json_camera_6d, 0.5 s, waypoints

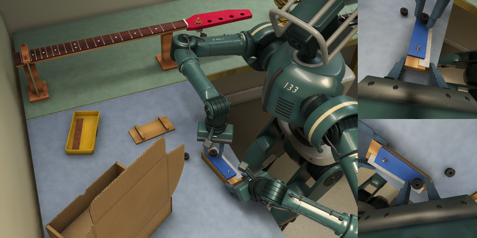R 116 111 1369, 0 70 72, -99 -9 9, 36. L 187 204 1327, -37 0 93, 84 -44 33, 57. Base. Camera 1116, -1 -70 -72
{"right": {"position": [0.116, 0.111, 1.369], "rotation": [-0.124, 0.711, -0.692, -0.992, -0.086, 0.089], "gripper": 0.036}, "left": {"position": [0.187, 0.204, 1.327], "rotation": [-0.406, -0.900, -0.162, 0.836, -0.437, 0.333], "gripper": 0.057}, "base": [0.000, 0.000, 0.000]}

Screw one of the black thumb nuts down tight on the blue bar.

{"right": {"position": [0.115, 0.111, 1.369], "rotation": [-0.653, 0.544, -0.527, -0.757, -0.465, 0.459], "gripper": 0.022}, "left": {"position": [0.187, 0.206, 1.329], "rotation": [-0.402, -0.903, -0.148, 0.840, -0.429, 0.333], "gripper": 0.054}, "base": [-0.001, 0.000, 0.000]}
